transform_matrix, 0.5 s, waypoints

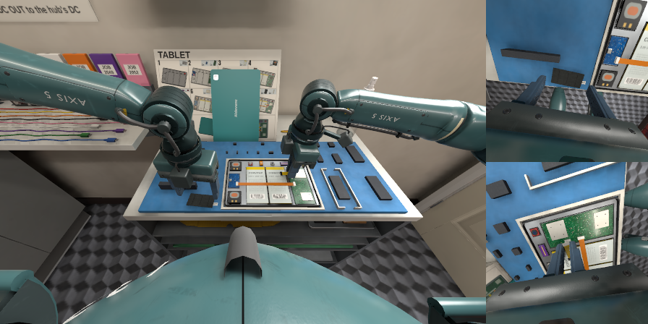R 412 -137 41, 1 3 -100, -100 2 -1, 12. L 332 110 58, 0 0 -100, -11 -99 0, 79. Base. Head 0 46. Camera 110 0 388, 70 0 -72, 0 -100 0
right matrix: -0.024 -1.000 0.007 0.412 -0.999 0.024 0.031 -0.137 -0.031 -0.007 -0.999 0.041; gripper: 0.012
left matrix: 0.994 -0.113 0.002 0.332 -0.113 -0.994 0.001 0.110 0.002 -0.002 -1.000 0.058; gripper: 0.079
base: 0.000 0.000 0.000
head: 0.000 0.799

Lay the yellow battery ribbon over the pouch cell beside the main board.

right matrix: -0.027 -1.000 0.007 0.412 -0.999 0.027 0.031 -0.135 -0.031 -0.007 -1.000 0.033; gripper: 0.007
left matrix: 0.993 -0.117 0.001 0.332 -0.117 -0.993 0.004 0.109 0.000 -0.004 -1.000 0.058
